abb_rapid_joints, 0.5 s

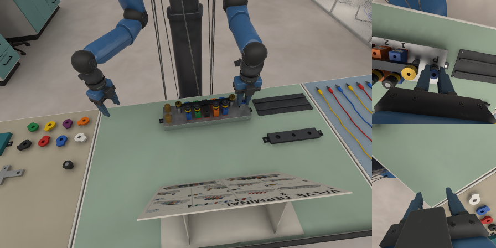R joints 24 -12 108 0 -97 -90, 337 -328 87, 0 0 -100, 92 -40 0, 60. L joints 3 -18 109 0 -91 2, 323 226 62, 0 0 -100, -8 100 0, 23. Torso joints 830. Base. Camera 870 23 659, -60 -5 -80, 1 100 -7
T_ROB_R: MoveAbsJ [23.5,-12.0,108.5,-0.2,-96.7,-89.9], vmax, fine, tool0;
T_ROB_R: g_MoveTo 59.9;
T_ROB_L: MoveAbsJ [2.5,-17.7,108.7,-0.1,-91.0,2.2], vmax, fine, tool0;
T_ROB_L: g_MoveTo 22.7;
Set_torso [829.9];
Set_base [0.0,0.0,0.0];

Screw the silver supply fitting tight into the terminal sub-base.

T_ROB_R: MoveAbsJ [23.8,-12.1,108.6,-0.2,-96.6,-90.1], vmax, fine, tool0;
T_ROB_L: MoveAbsJ [2.6,-18.0,109.4,-0.1,-91.3,-61.1], vmax, fine, tool0;
T_ROB_L: g_MoveTo 12.6;
